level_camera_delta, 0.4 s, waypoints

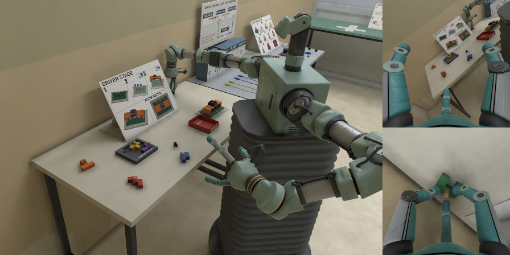R -100 811 1815, -7 100 5, -26 3 -96, 30, tips 0 -23 146, 20 12 146, -20 12 146. L 116 581 805, -51 7 85, 86 1 51, 142, tips 0 82 147, 71 -41 147, -71 -41 147. Base. Camera 849, 2 51 86, 100 -4 0

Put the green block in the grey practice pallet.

R500500500500500500481t500512500i490494500m509494500 L500500500500500500500 B500500500
